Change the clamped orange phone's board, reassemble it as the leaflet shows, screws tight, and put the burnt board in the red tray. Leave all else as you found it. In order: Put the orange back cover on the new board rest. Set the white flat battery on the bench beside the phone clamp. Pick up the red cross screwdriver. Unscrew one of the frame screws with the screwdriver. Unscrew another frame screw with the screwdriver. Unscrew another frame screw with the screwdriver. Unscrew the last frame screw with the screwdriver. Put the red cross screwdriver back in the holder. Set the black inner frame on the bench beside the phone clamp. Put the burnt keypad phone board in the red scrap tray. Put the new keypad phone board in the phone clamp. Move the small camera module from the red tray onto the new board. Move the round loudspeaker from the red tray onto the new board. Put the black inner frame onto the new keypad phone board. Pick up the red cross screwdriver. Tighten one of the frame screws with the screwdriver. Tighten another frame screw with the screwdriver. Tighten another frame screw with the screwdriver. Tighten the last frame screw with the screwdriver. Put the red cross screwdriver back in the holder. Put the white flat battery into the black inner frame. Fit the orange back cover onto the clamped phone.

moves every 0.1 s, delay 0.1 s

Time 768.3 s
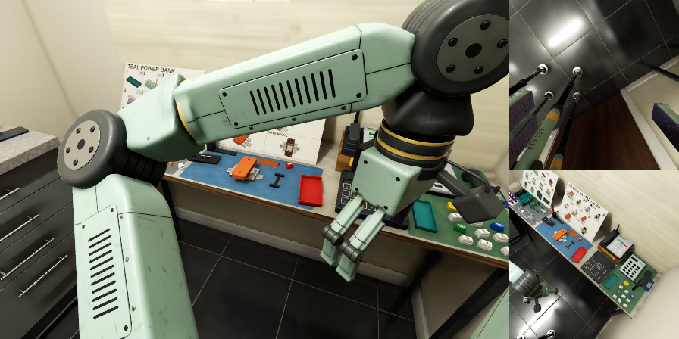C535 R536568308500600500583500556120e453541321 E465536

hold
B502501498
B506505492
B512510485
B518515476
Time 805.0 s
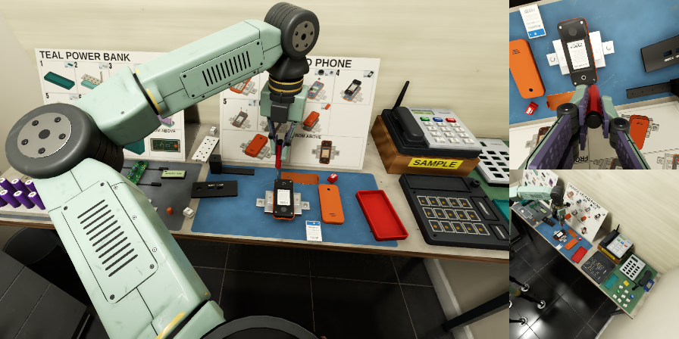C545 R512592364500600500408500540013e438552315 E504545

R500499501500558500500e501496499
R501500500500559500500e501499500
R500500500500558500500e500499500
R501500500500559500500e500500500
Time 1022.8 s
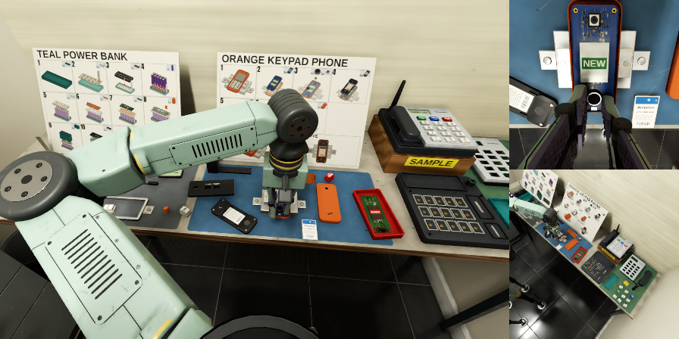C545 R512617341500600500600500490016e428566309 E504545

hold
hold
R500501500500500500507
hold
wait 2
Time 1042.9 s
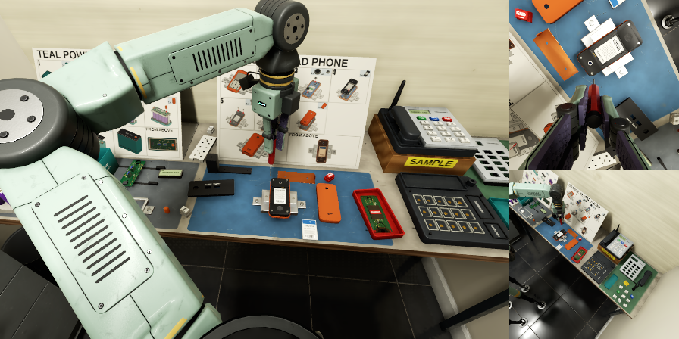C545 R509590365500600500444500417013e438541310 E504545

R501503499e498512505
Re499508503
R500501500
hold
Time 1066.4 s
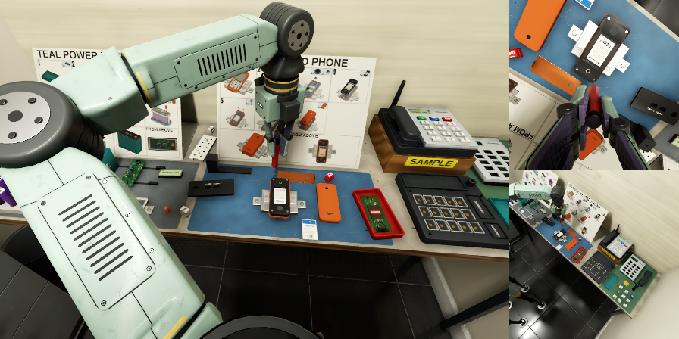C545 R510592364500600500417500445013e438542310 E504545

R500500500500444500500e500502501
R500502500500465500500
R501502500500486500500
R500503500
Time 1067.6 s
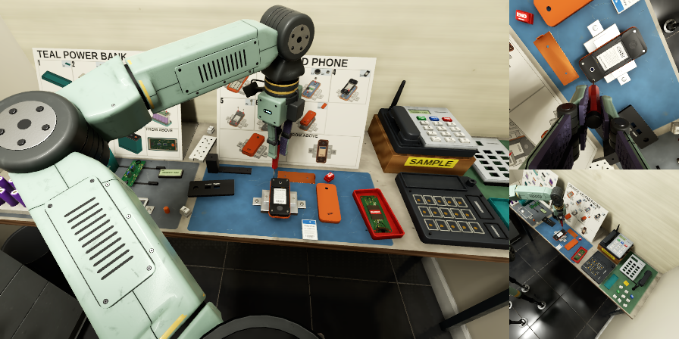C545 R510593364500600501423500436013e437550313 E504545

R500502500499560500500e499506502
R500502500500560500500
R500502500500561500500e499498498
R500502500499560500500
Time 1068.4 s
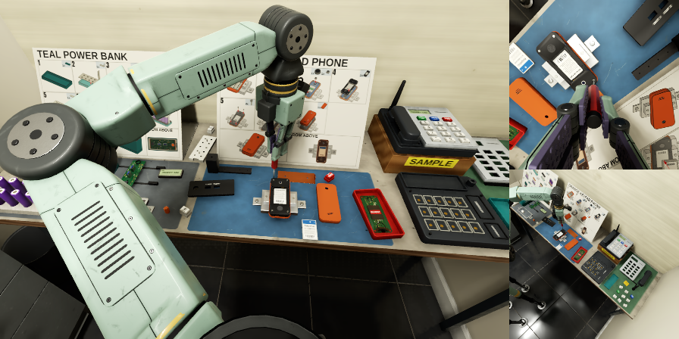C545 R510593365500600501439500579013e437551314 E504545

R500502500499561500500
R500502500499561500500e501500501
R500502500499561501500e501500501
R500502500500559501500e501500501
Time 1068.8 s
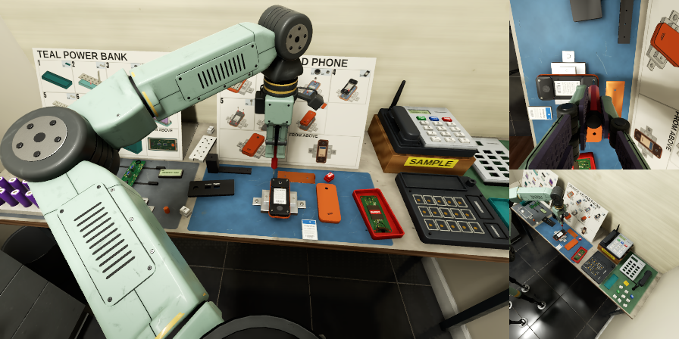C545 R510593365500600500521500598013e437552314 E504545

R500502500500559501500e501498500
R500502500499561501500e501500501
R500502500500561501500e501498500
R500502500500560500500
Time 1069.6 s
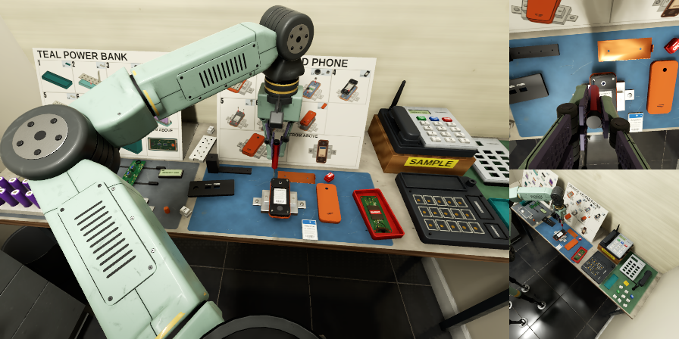C545 R510593365500600500598500479013e438551314 E504545

R500496500500497500500
R500498500500476500500
R499499501500454500500e501491496
R499500501500443500500
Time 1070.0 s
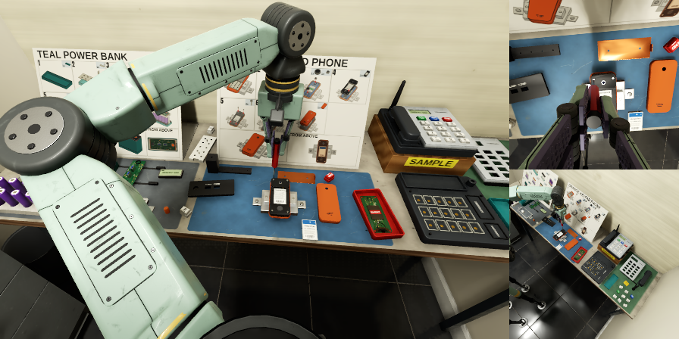C545 R510592365500600500599500490013e438548313 E504545

R499500500500441499500
R500500500500442499500e501487494
R500499500500441500500e500495498
R499500500500441500500e500500500
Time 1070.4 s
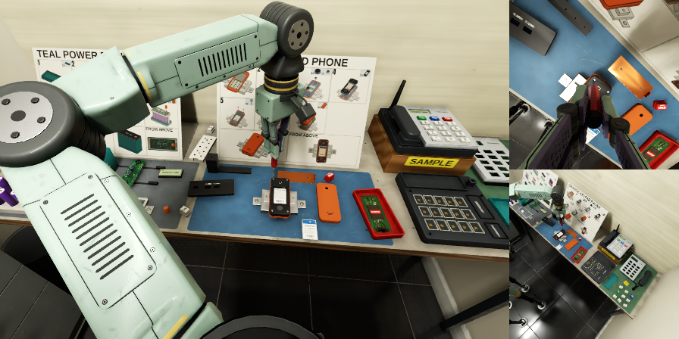C545 R510592365500600500567500574013e439542311 E504545

R499500499500441500500e499501499
R499500499500441500500e499500499
R500500499500440500500e500500500
R500500500500441500500e500500500
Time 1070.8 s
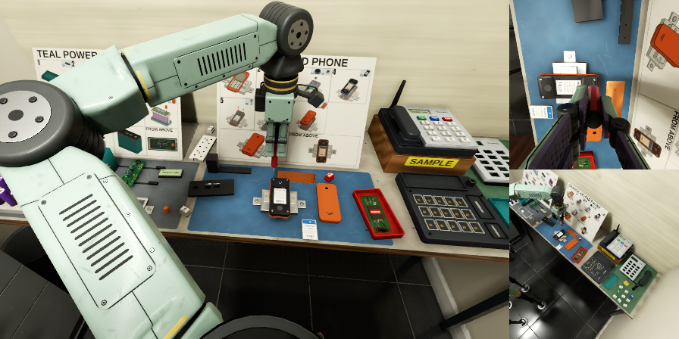C545 R510592365500600500488500599013e438542310 E504545

R500500500500441500500e500500500
R500500500500441500500e499503501
R500500499500441500500e500500500
R500500499500441500500e499502500
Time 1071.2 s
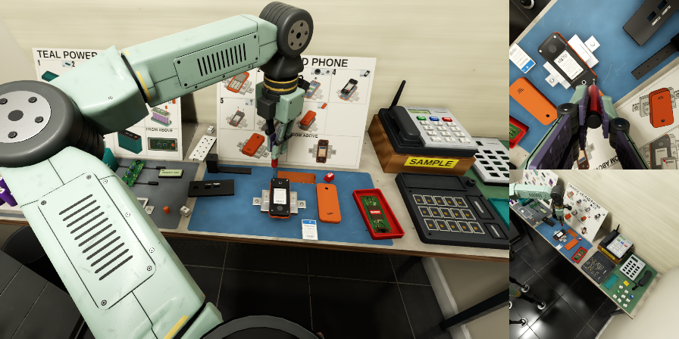C545 R510592365500600500417500555013e438543310 E504545

R500500499500442500500e500499499
R501500500500441500500e500502501
R501500500500440500500e501498500
R501500500500440500500e501496499
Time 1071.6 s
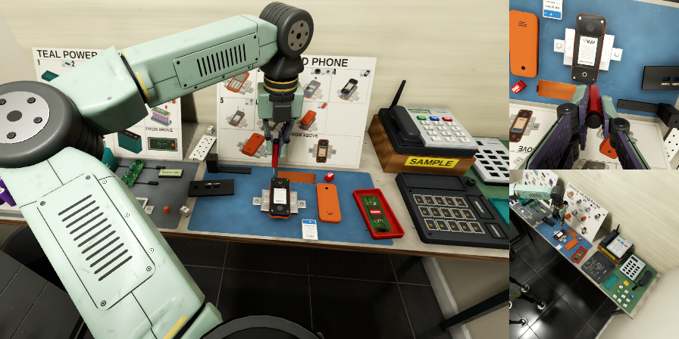C545 R510592364500600500401500485013e438543310 E504545

R500500500500441500500e499503501
R500500500500440500500e500500500
R500500500500445500500e499505502
R500500500500465500500
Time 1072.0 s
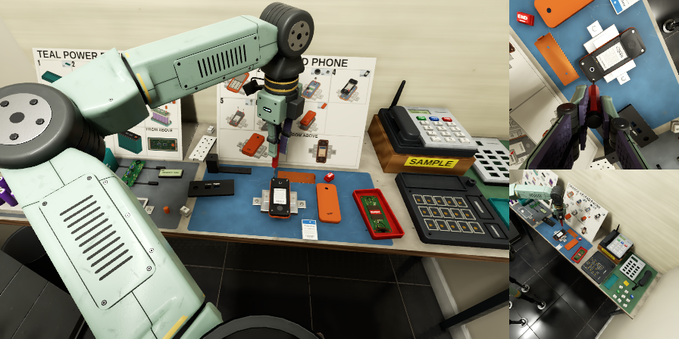C545 R510592364500600500447500415013e438543310 E504545

R501502500500486500500e499507503
R500504500500497500500
R500505500
hold
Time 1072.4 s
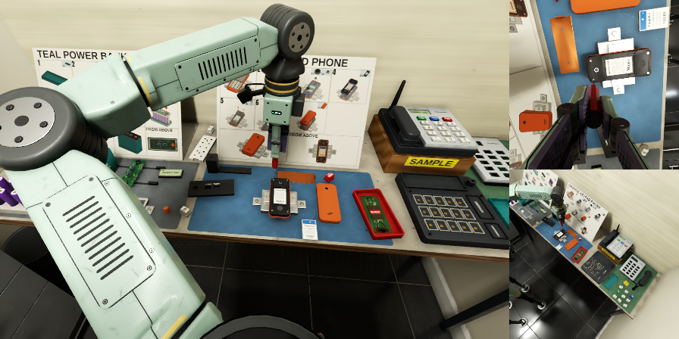C545 R510593364500600500477500403013e438545311 E504545

hold
R500502500500520500500
R500502500500541500500
R500502500500550500500
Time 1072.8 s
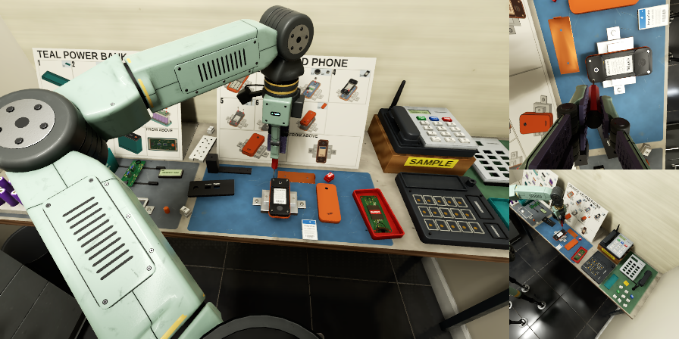C545 R510593364500600500460500408013e437547312 E504545

R500502500500552500500
R500502500500551500500e499509503
R500502500500550500500e499502500
R500502500499537500500
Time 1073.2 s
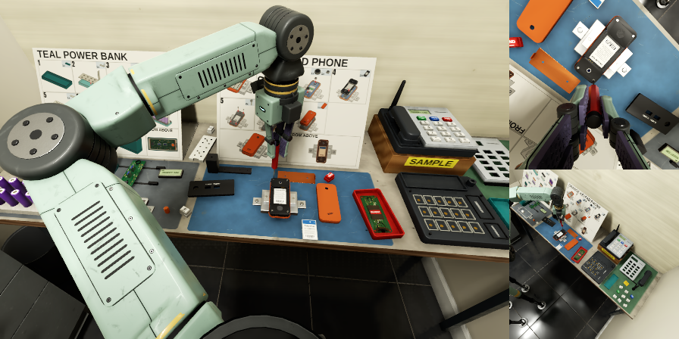C545 R510593364500600501409500458013e437551314 E504545

R500502500499524500500
R500502500499516500500
R500502499500515499500
R500502499500515499500
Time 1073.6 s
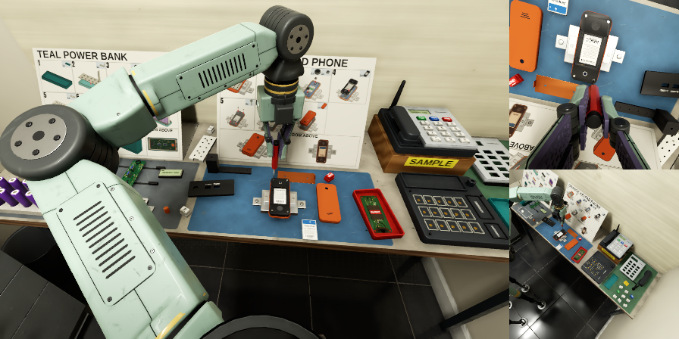C545 R510593364500600500400500491013e437552314 E504545

R500502500499515500500
R500502500499515500500e501498500
R500502500499514500500e500490496
R500502499500515500500
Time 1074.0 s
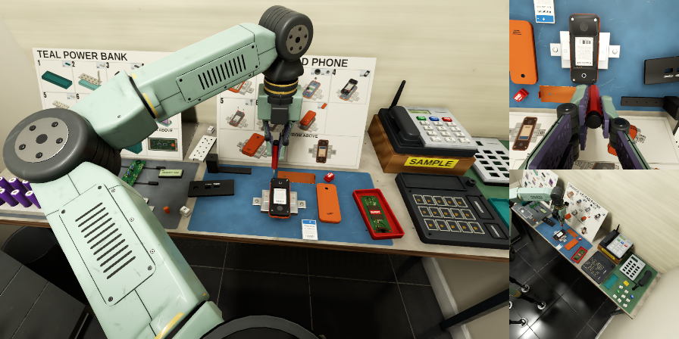C545 R510593364500600500400500510012e437552314 E504545

R500502499500515500500
R500502500499515500500
R500502500499515500500
R500502500499515500500
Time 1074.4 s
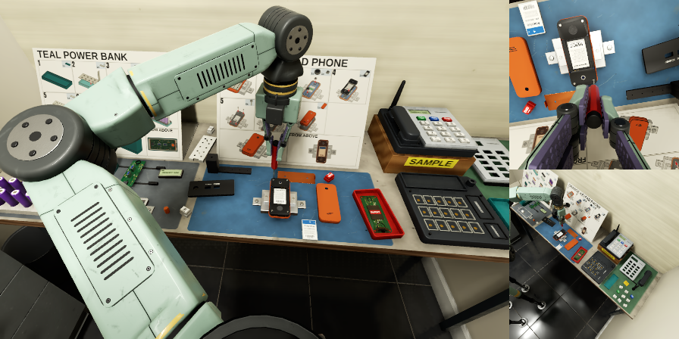C545 R510593364500600501404500530012e437552314 E504545

R500502500499514500500
R500502500499514500500
R500502500499515500500e500495498
R500502499500515500500e500488495
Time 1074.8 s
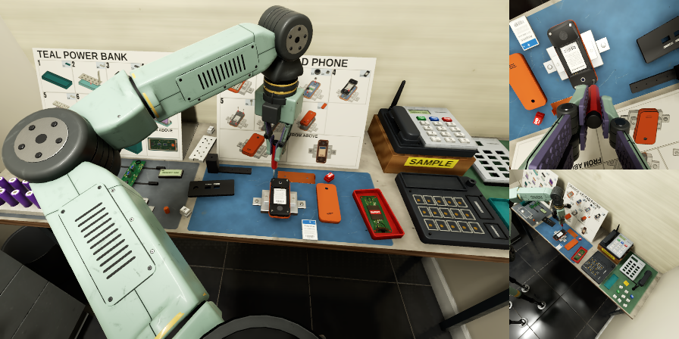C545 R510593365500600500412500548012e437553315 E504545

R500502499500515500500
R500502500499515500500
R500502500499515500500
R500502500499515500500
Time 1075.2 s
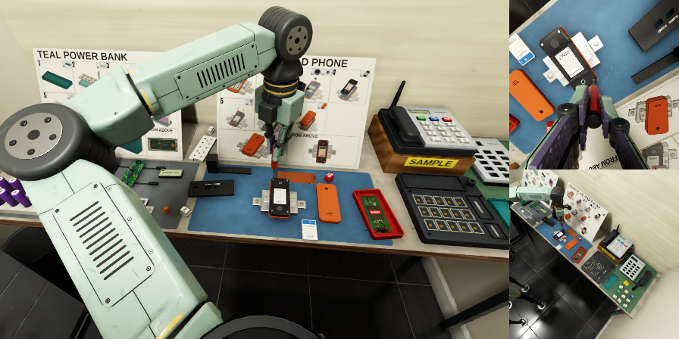C545 R510593365500600500424500566013e437551313 E504545

R500500500500496500500
hold
hold
hold
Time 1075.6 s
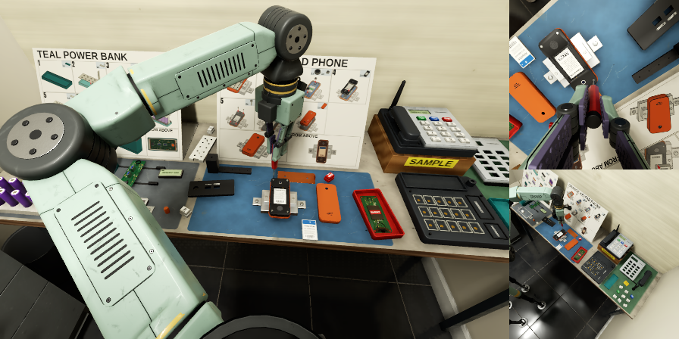C545 R510593365500600500425500566013e437551313 E504545

hold
R500498500
R500495500
R500493500
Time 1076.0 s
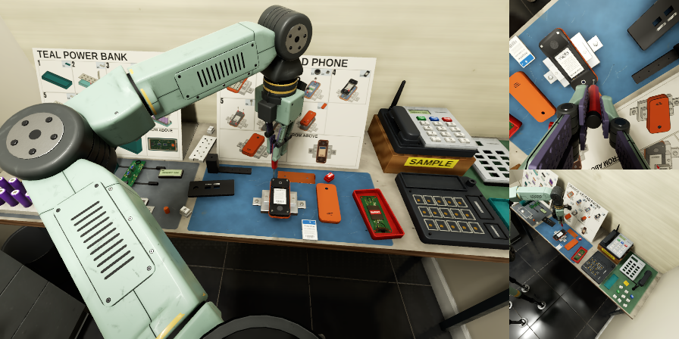C545 R510593365500600500425500566013e437551313 E504545

R500494500500499500500
R501496500500495500500
R502497500500489500500
R505498499500476500500
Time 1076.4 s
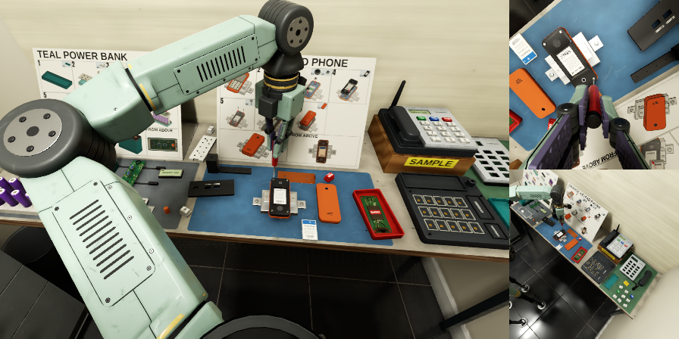C545 R510591365500600500422500562013e438549313 E504545

R507498499500462500500
R509499499500453500500
R509500499500448500500
R510500499500447500500e506494502
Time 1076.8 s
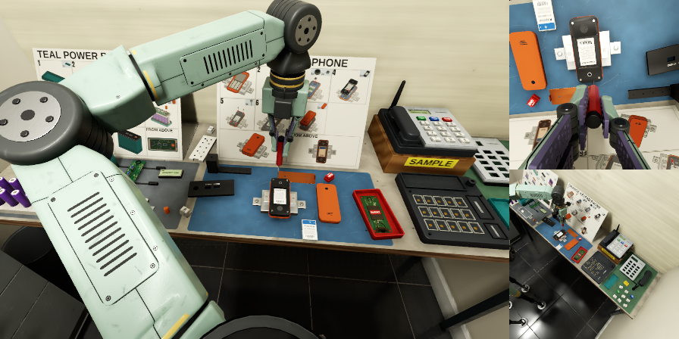C545 R513590364500600500400500500013e441541312 E504545

R510500499500448500500e506499505
R510500499500448500500e505504507
R510500499500449500500e505499504
R508502499500459499500e504501504
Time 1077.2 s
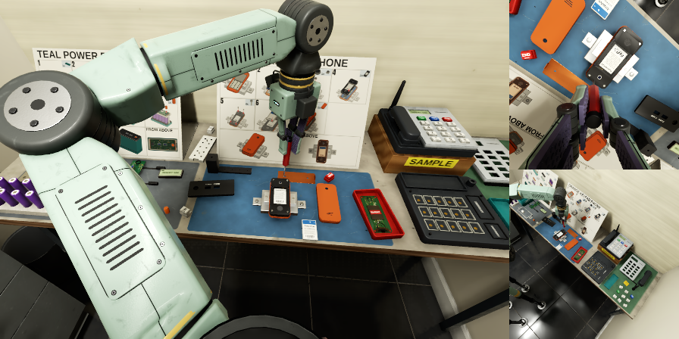C545 R517590364500600500420500440013e442541314 E504545

R505503500500471500500e501507505
R502503500500485500500e500510506
R501503500
R500502500500499500500
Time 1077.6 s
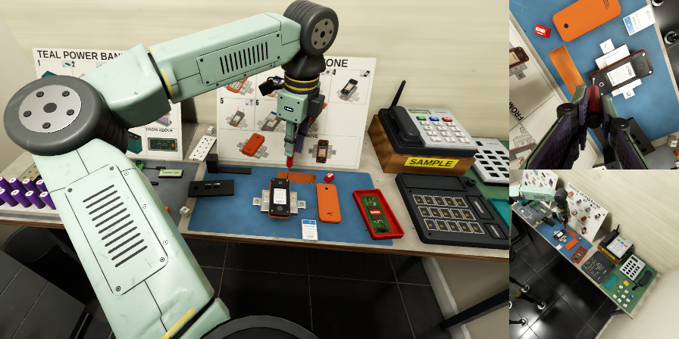C545 R519591364500600500446500416013e443543316 E504545

hold
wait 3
R500501499
R500503499
R500505499
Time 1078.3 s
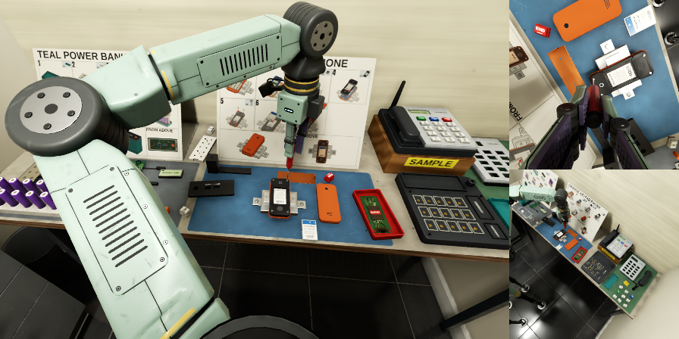C545 R519592363500600500447500415013e443544316 E504545

R500505500
hold
hold
R500501500
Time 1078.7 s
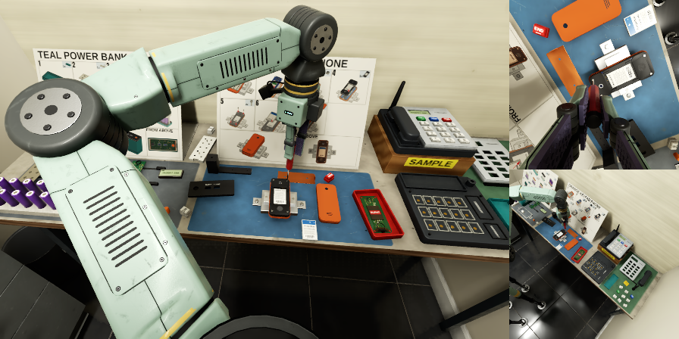C545 R519593363500600500447500415013e443544316 E504545

R500498500
hold
R501499501
R501503501
R500505500
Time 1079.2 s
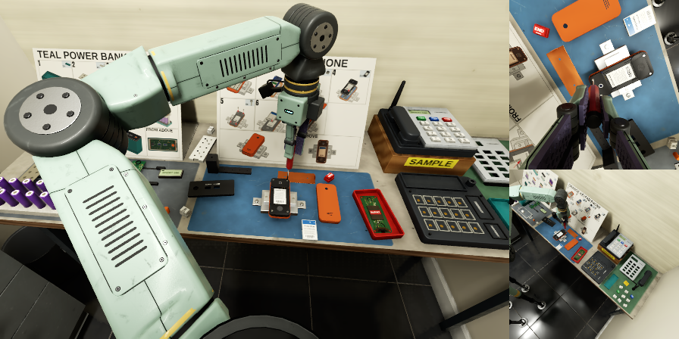C545 R519592363500600500447500415013e443544316 E504545

hold
hold
hold
R500503500499522500500
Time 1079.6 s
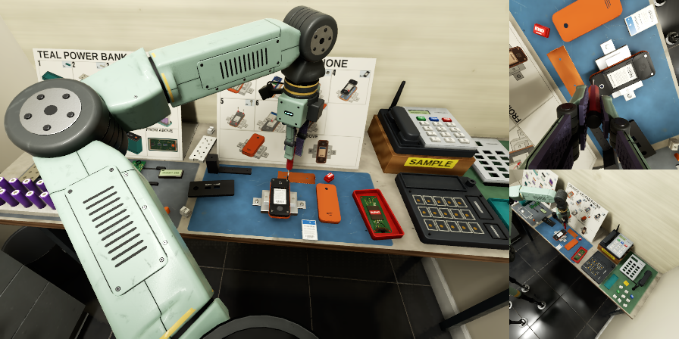C545 R519593363500600501447500415013e443544316 E504545

R500503500499545500500
R499503500499556500500
R499503500500557500500
R499503500500557500500e498509502
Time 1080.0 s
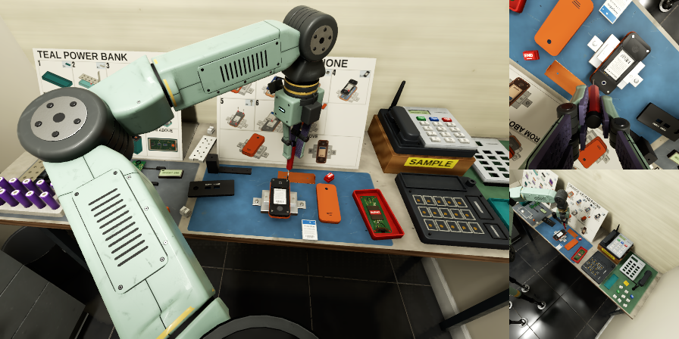C545 R519593364500600500412500452013e443549318 E504545

R499503500499557500500
R499503500499557500500e500506502
R499503500500558500500e500498499
R500503500500557501500
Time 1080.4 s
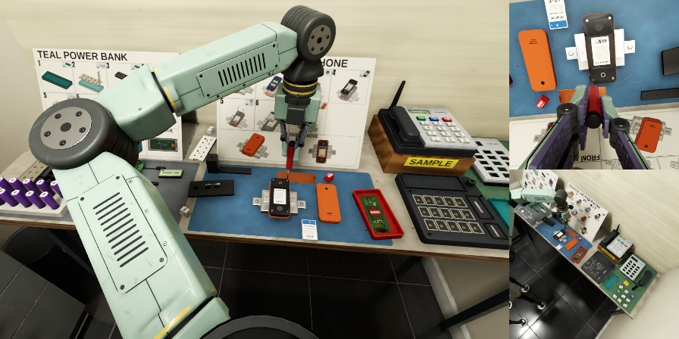C545 R519593364500600500405500530013e442552319 E504545

R500503501500556501500e501498500
R500503501499557501500
R500503501499556500500e500505502
R500503500500557500500e500498499
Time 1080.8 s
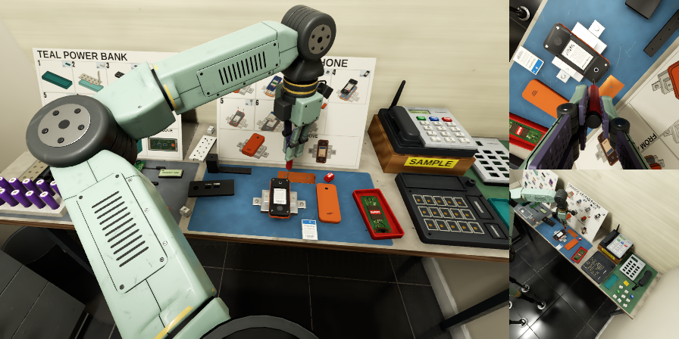C545 R519593364500600500457500590013e443552319 E504545

R500503500500557500500
R500503500500558501500e500497499
R500503501500556501500e501499501
R500503501500557501500e501502502
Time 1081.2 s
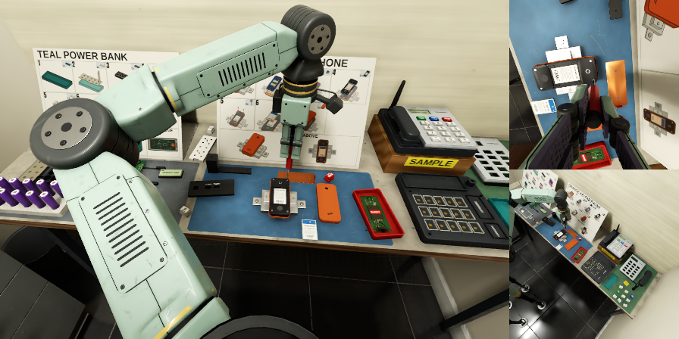C545 R519593364500600500535499594013e443552319 E504545

R501503500500556501500e501501501
R501503500500557500500e501502501
R500503500500558500500e500500500
R500502500500557500500e500500500
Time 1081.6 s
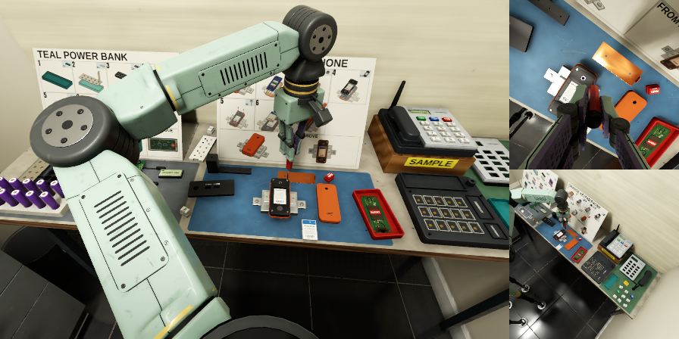C545 R519593364500600500595500530013e443552319 E504545

R500502500500554500500
R500500500500535500500
R500498500
R500497500
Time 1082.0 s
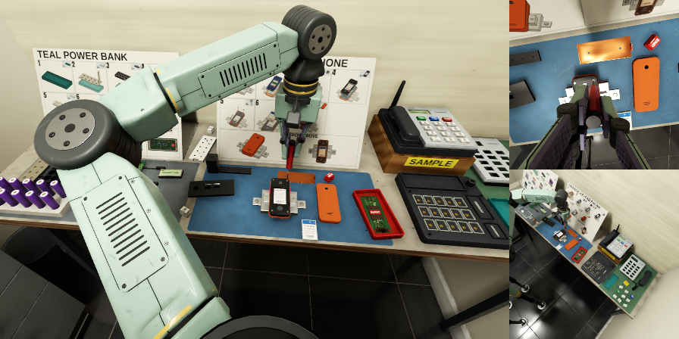C545 R519593364500600500596500471013e443553320 E504545

R500497500500496500500
R500498500500477500500
R500500500500455500500
R499500500500443500500
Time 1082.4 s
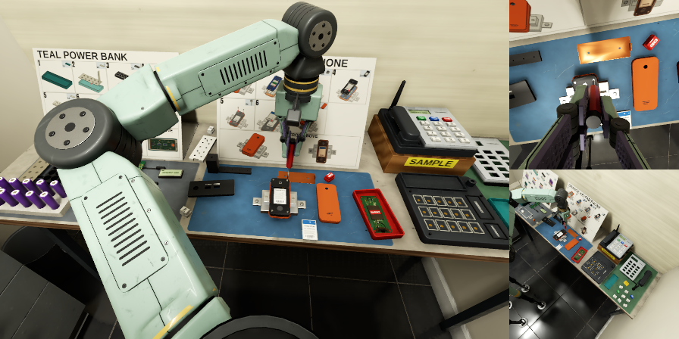C545 R519592364500600500598500481013e443552319 E504545

R499500500500441500500
R499500500500440500500e501485494
R500500500500440500500
R500500500500442500500e501489495
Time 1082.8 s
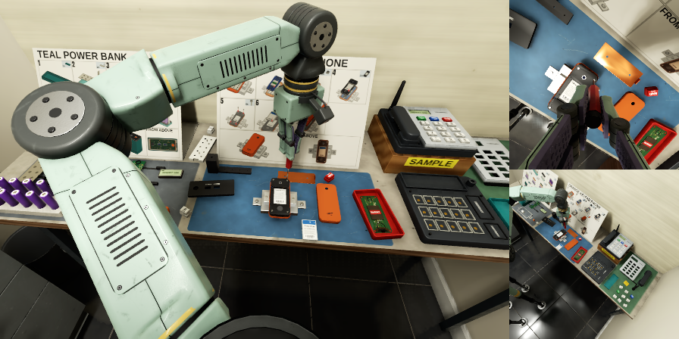C545 R519592364500600500579500561013e443545316 E504545

R499499500500441500500e500495497
R499500499500441499500e499500499
R499500499500440500500e499500499
R500500499500442500500e500500500
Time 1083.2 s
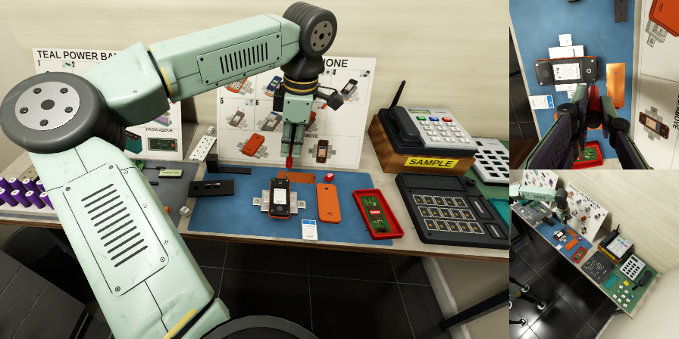C545 R519592364500600500495500600013e443542315 E504545

R500500500500441500500e500500500
R500500499500441500500e500500500
R500500499500440500500e500500500
R500500499500442500500e500504502
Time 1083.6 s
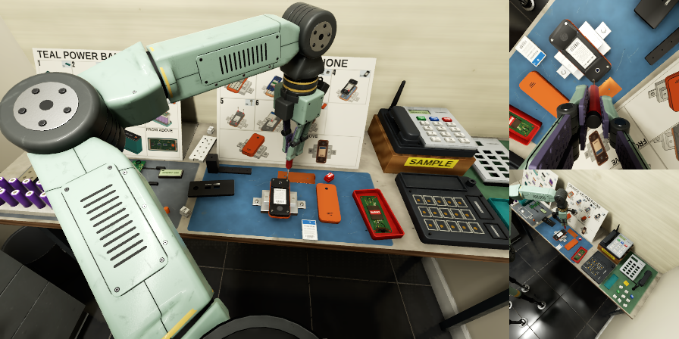C545 R518592364500600500428500570013e443542315 E504545

R500500500500441500500e500501500
R501500500500441500500e500502501
R501499500500441500500e501498500
R501500500500442500500e501496499
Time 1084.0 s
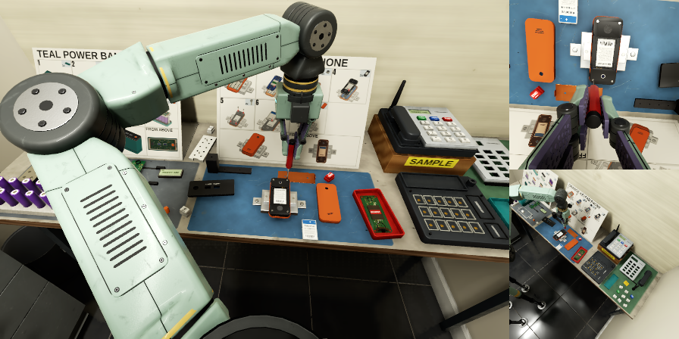C545 R519592363500600500400500492013e443543315 E504545

R501500500500441500500e500499500
R501500500500441500500e500500500
R501500500500445500500e500500500
R500501500500464500500e499505502
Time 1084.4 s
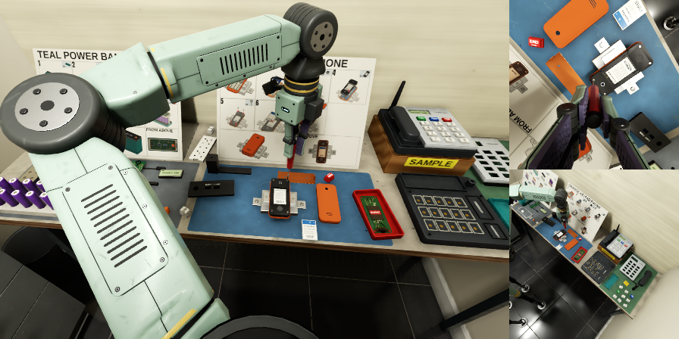C545 R519592363500600500440500420013e443542315 E504545

R500502500500486500500e499509504
R500504500
R500504500
R500504500
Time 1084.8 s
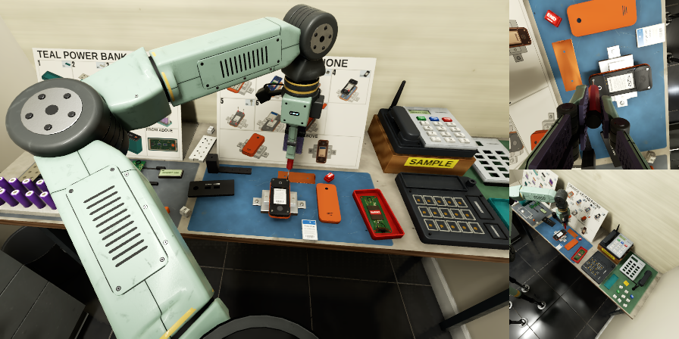C545 R519593363500600500469500405013e443544316 E504545

hold
hold
R500504500500524500500
R499504500500548500500
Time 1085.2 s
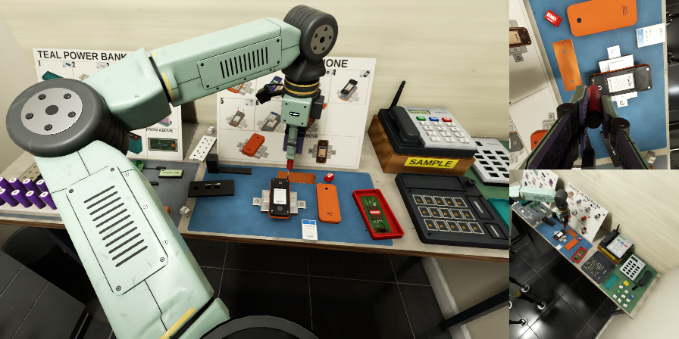C545 R519593363500600500469500405013e443544316 E504545

R499504500499560500500
R499504501499560500500
R499504500500560500500e499508502
R499504500500561500500e499507502
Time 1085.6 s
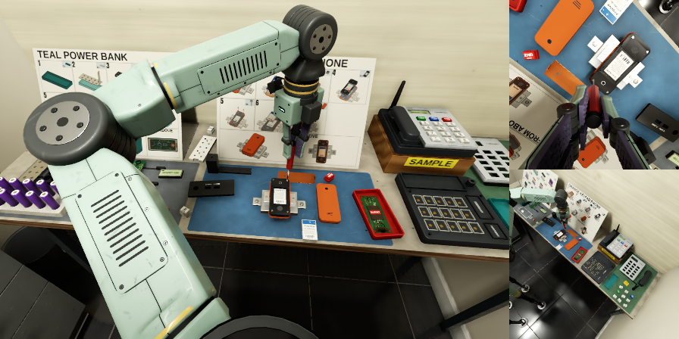C545 R519593363500600500408500461013e443551319 E504545

R500504501500560500500e499501500
R500504501499560500500e500502501
R500504501499561500500e500501500
R500504501500561500500e500501500
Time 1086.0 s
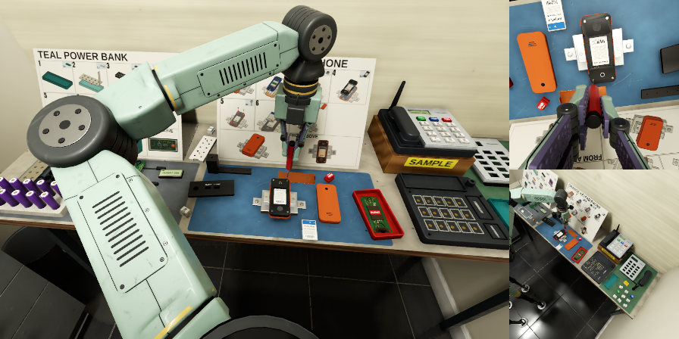C545 R519593364500600500406500534013e443551319 E504545

R500504501499561500500e499504501
R500504501499561500500e499499499
R500504500499561500500e500503501
R500504500500561500500e500503501
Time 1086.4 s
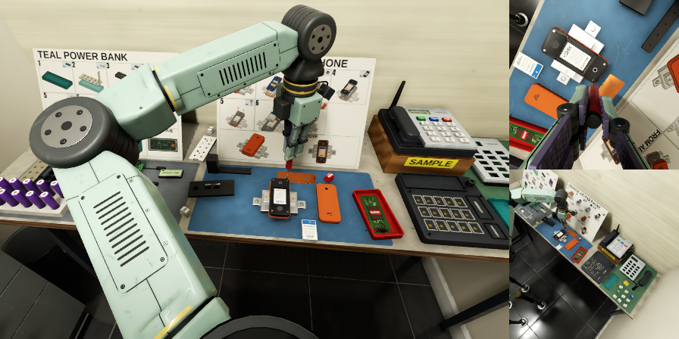C545 R519593364500600500464500593013e443551319 E504545

R500504500500561500500e500502501
R500504501499561500500e501501501
R501504500499560501500e501499500
R501504500500560501500e501504502
